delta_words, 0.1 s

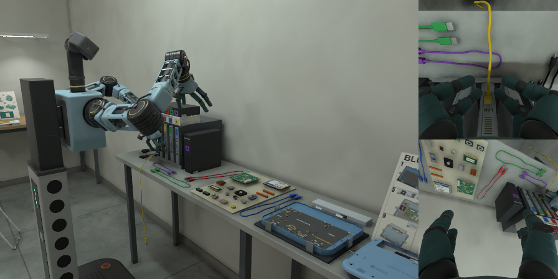R -64 187 1362, 27 85 45, -86 0 52, 112, tips 19 -66 131, 19 66 131, -19 66 131, -19 -66 131. L -285 484 1716, 18 97 14, -61 0 79, 37, tips 19 26 111, 19 -26 111, -19 -18 131, -19 18 131. Base. Camera 1324, 0 24 97, 100 1 0

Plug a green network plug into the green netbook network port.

R right 0t500500500i500500500m500500500r500500500 L left 4 up 11 near 4 close 1t500500500i500500500m500500500r500500499 B500500500
